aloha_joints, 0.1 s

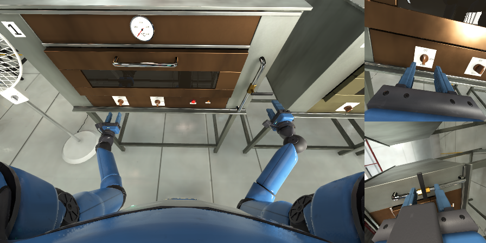R joints 40 2 109 57 -49 39, 575 -446 1167, 99 0 -15, -15 1 -99, 47. L joints 34 8 67 111 -36 64, 622 428 1010, 100 0 0, 0 -100 0, 47. Torso joints 821. Camera 102 1 1734, 55 1 -83, 2 -100 0
[0.588, 0.137, 1.168, 1.944, -0.636, 1.117, 0.50, 0.696, 0.028, 1.908, 0.991, -0.854, 0.672, 0.50, 0.821]

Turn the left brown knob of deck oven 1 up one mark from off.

[0.588, 0.137, 1.169, 1.944, -0.636, 1.118, 0.50, 0.697, 0.028, 1.905, 0.995, -0.853, 0.667, 0.50, 0.821]
